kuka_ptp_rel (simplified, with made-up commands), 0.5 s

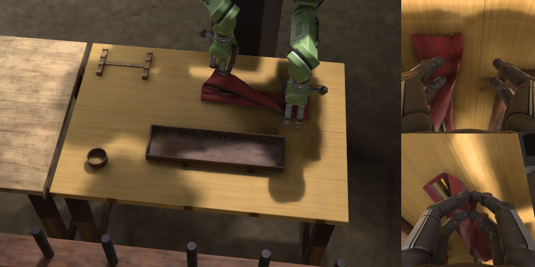R joints -28 -25 42 88 132 132 7, 362 -48 78, 0 0 -100, -89 45 0, 0, tips 19 -4 147, 18 11 148, -18 9 148, -18 -5 148. L joints -1 -4 36 66 139 120 -40, 495 190 50, 0 0 -100, 100 -1 0, 78, tips 18 48 147, 18 -46 147, -18 -47 146, -18 47 147. Torso joints 745. Base. Camera 1654 54 1589, -56 -8 -83, -13 99 -1

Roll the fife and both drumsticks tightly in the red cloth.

R: PTP_REL {A1 5.71, A2 4.88, A3 4.78, A4 -9.13, A5 -1.67, A6 4.04, A7 -21.64}
L: GRIP(78.1)
